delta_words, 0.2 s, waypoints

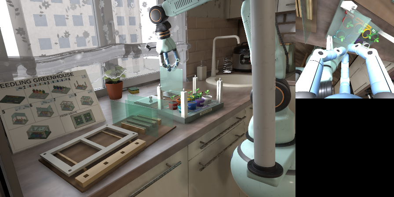R 99 143 963, 17 97 16, 77 -24 59, 7, tips 0 -5 143, 13 7 148, -12 8 146. Base. Camera 397, -2 28 96, 100 7 0

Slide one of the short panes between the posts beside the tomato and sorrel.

R left 1 down 18 away 1 tipright 1 close 1t500514491i500489497m501489497
